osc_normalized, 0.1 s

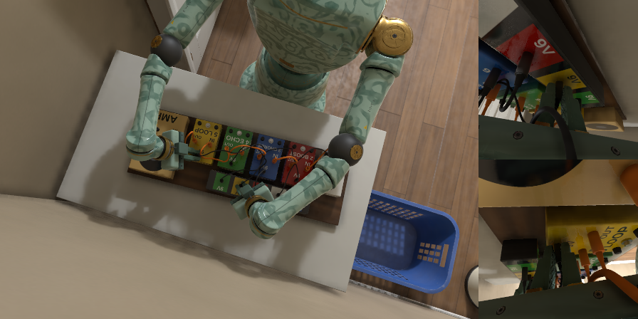R 620 -85 879, -30 52 -80, -85 -53 -2, 10. L 633 89 881, -27 -51 -82, 88 -47 0, 10. Base. Camera 725 133 1944, -15 -9 -98, -51 86 0

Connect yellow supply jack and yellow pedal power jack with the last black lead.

[0.000, 0.000, -0.006, 0.000, 0.000, 0.000, 1.00, 0.000, 0.000, 0.000, 0.000, 0.000, 0.000, 1.00, 0.000, 0.000, 0.000]
